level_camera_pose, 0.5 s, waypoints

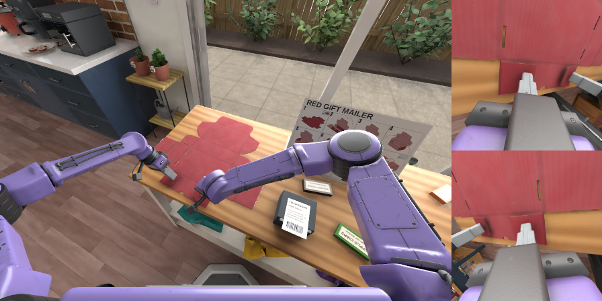R -85 619 296, -30 90 33, 79 43 -44, 0. L -229 618 374, 44 90 -8, 79 -43 -44, 0. Base. Head 0 50. Camera 644, 0 77 64, 100 0 0
R479655324470590533579543456000 L443655344544590492579457456000 B500500500 E500500

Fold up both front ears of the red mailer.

R477647325475591532581538455040 L443644344539592497582464455040 E501500
